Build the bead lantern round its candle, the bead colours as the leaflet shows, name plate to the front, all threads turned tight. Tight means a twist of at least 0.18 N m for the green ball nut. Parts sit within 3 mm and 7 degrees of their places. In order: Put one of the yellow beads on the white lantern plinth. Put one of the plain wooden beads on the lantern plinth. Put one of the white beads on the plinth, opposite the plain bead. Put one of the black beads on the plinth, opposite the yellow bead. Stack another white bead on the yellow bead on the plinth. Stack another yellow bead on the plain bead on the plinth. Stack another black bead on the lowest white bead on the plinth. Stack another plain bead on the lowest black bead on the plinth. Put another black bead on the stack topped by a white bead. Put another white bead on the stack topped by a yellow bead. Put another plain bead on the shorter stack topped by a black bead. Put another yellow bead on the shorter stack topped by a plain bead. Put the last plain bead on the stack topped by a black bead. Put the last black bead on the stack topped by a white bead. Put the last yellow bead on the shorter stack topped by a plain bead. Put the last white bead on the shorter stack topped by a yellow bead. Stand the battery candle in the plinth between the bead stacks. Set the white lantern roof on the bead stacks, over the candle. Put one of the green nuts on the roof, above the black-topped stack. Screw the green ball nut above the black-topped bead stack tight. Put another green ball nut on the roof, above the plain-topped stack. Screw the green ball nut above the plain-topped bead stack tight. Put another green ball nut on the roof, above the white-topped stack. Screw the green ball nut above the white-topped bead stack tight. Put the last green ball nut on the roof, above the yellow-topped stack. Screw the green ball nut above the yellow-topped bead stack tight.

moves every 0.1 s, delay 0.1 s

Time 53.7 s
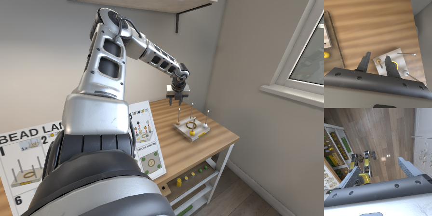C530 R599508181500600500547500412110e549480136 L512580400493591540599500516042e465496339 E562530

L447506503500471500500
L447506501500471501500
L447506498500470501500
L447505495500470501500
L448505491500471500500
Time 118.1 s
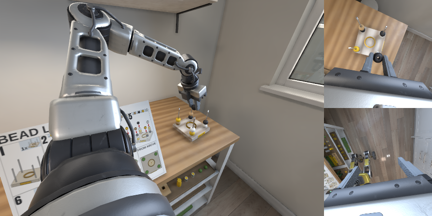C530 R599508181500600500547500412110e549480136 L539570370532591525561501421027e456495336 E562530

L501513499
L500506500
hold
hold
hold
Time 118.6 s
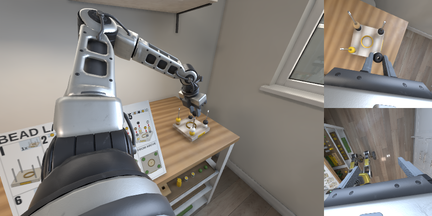C530 R599508181500600500547500412110e549480136 L540577369533591524559500419027e459496338 E562530

hold
L500504500
L500508501
L500512500
L499514500
L500522500
L500528500
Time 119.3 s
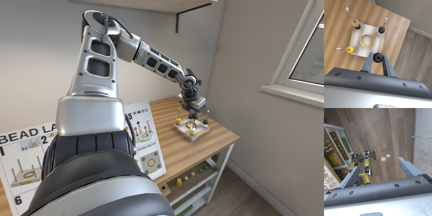C530 R599508181500600500547500412110e549480136 L540583369533591524559500419026e461498340 E562530

L500528501
L500524500
L500516500
L500509500
L500504500
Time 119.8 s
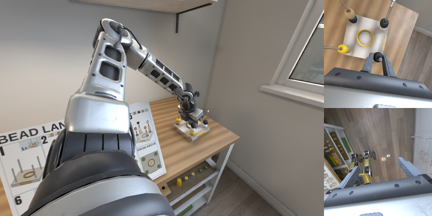C530 R599508181500600500547500412110e549480136 L540595369533591524559500419026e466501342 E562530

hold
hold
L500500500500500500513
hold
hold
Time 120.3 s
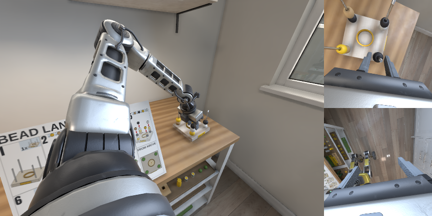C530 R599508181500600500547500412110e549480136 L540596369533591524559500419039e466501342 E562530

hold
L500497500
L500491500
L499480500
L497467501
L490458504500497500500
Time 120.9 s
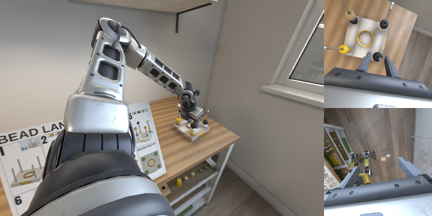C530 R599508181500600500547500412110e549480136 L540591369533591524559500419039e464500341 E562530

L480457509500494500500e474487484
L470465514500491500503
L460477519500488501500
L454488521500486501500
L451496522500486500500
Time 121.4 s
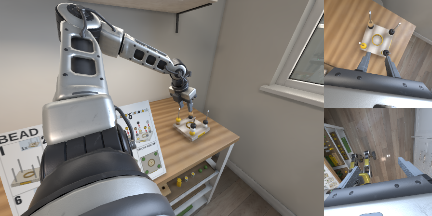C530 R599508181500600500547500412110e549480136 L526572375530591528569500428042e449495333 E562530

L450500522500485500500
L449502521500484501500
L449503519500484501500
L449503517500483501500
L448503515500482501500
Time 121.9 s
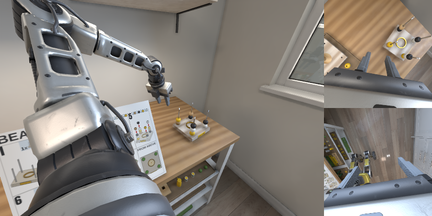C530 R599508181500600500547500412110e549480136 L499571387521591535587499451042e437493324 E562530

L447503513501482501500
L447504511501482501500
L447504508500481500500
L447505506500479500500
L447505503500479500500
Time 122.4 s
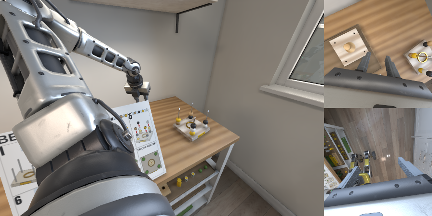C530 R599508181500600500547500412110e549480136 L470573393507591540599500483042e432490316 E562530

L447506501500479501500
L447506499500478501500
L447507496500477500500
L447507493500477500500
L448508491500476501500
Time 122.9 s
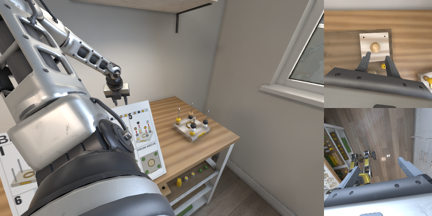C530 R599508181500600500547500412110e549480136 L440577393490591539597499526042e432487312 E562530

L448509489500476501500
L449509486500476500500
L450509484500475500500
L450509482499475501500
L451510481499475501500
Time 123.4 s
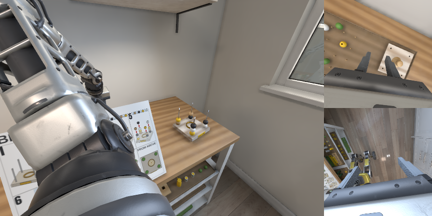C530 R599508181500600500547500412110e549480136 L409582385472591529571499570042e432488313 E562530

L452510480500475500500e493509504
L452510479500475500500e490512504
L451510479500475500500e490514505
L452510480500475501500e490517507
L452510480500475501500
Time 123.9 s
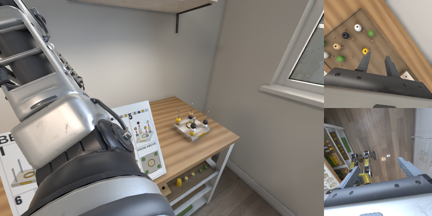C530 R599508181500600500547500412110e549480136 L381588374462592512530500595042e427495316 E562530

L452510480500475500500
L455511481500477500500
L460513483500479501500
L470518488500484501500
L482524493500491500500
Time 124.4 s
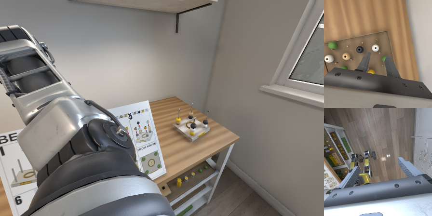C530 R599508181500600500547500412110e549480136 L359594364460591496490500599042e421507319 E562530

L492523497500496500500
L498516499
L500509500
hold
hold
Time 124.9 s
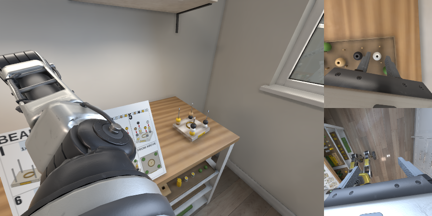C530 R599508181500600500547500412110e549480136 L354603362460591493481500598042e419517322 E562530

hold
hold
hold
L500507500
L500513500
L500517500
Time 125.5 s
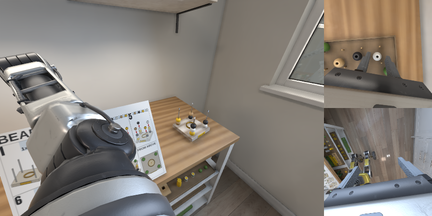C530 R599508181500600500547500412110e549480136 L354606363460591493481500598042e419518322 E562530

L499517499
L500513500
L500507500499500500470
L500503500
hold
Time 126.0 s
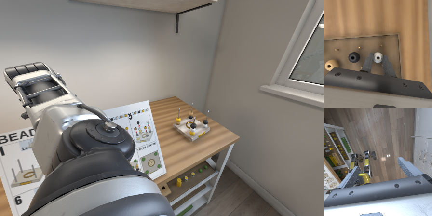C530 R599508181500600500547500412110e549480136 L353612362460591492481500598028e418523323 E562530

hold
L500500500
L500495500
L501487500
L504476501500502500500
L509470504500505500500e503472492
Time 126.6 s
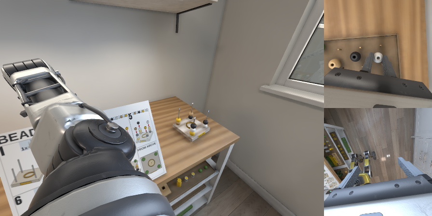C530 R599508181500600500547500412110e549480136 L354608362460591492482500598027e419521323 E562530

L520474511500511500500e507469492
L533481517500517500500e511468495
L542486522500522500500
L545487523500524500500
L546488523500524499500
